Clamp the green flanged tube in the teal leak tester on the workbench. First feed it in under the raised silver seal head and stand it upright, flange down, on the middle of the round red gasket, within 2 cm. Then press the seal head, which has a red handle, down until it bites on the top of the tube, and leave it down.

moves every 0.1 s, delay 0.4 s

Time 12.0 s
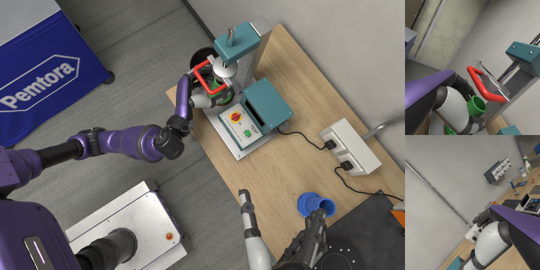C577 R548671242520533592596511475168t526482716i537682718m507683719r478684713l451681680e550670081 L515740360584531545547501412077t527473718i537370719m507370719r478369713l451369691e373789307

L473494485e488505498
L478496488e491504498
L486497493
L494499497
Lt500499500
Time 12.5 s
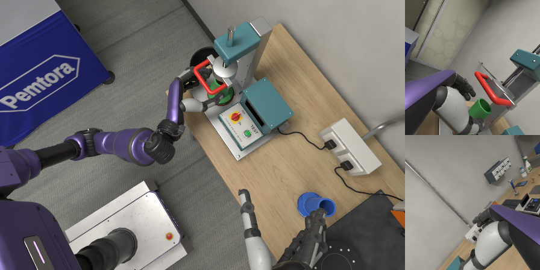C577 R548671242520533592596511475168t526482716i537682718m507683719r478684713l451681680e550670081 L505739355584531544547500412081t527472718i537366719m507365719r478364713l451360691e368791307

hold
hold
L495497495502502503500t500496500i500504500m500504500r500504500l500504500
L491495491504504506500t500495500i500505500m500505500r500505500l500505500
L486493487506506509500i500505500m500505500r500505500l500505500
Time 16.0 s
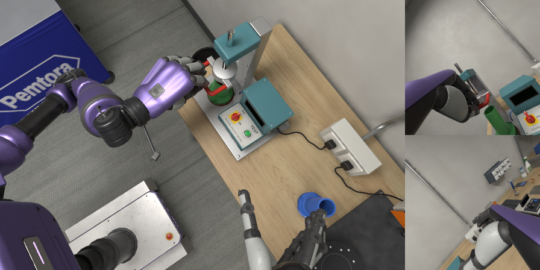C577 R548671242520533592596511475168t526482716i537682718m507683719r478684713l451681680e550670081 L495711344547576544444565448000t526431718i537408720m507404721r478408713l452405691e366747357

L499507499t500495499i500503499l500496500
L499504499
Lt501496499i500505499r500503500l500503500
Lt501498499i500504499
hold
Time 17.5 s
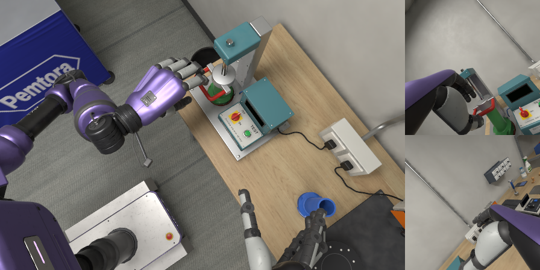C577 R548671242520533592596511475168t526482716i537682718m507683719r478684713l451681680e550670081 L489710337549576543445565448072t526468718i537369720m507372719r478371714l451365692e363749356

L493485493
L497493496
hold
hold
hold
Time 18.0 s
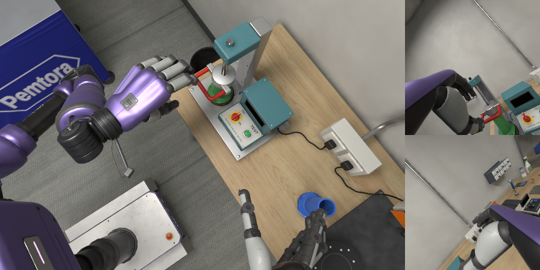C577 R548671242521533592596511475168t526482716i537682718m507683719r478684713l451681680e550670082 L481695330548576544444565448080t526471718i537365719m507365719r478364713l452361691e377740356

hold
hold
hold
hold
hold
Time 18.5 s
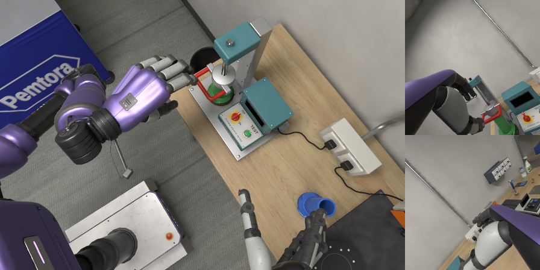C577 R548671242520533592596511475168t526482716i537682718m507683719r478684713l451681680e550670081 L480694329547577544444564448080t526471718i537365719m507365719r478364713l452361691e379738356

hold
hold
hold
hold
hold
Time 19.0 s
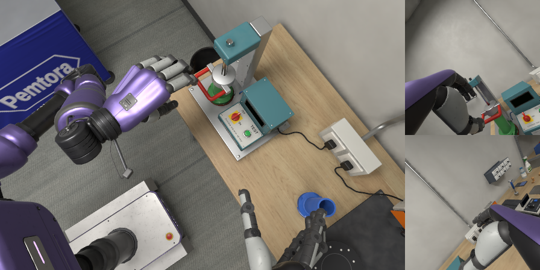C577 R548671242520533592596511475168t526482716i537682718m507683719r478684713l451681680e550670081 L480694329547577544444564448080t526471718i537365719m507365719r478364713l452361691e379738356

hold
hold
hold
hold
hold
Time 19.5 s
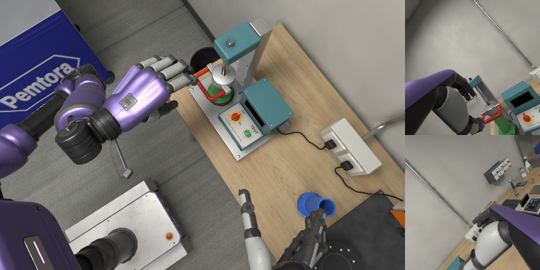C577 R548671242520533592596511475168t526482716i537682718m507683719r478684713l451681680e550670081 L480694329547577544444564448080t526471718i537365719m507365719r478364713l452361691e379738356

hold
hold
hold
hold
hold
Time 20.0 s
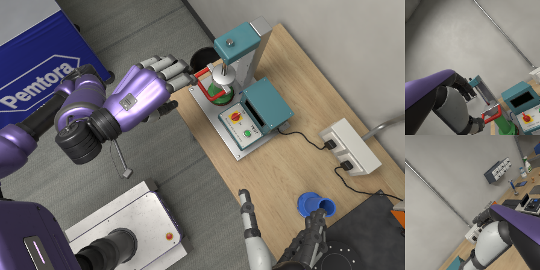C577 R548671242520533592596511475168t526482716i537682718m507683719r478684713l451681680e550670081 L480694329547577544444564448080t526471718i537365719m507365719r478364713l452361691e379738356

done
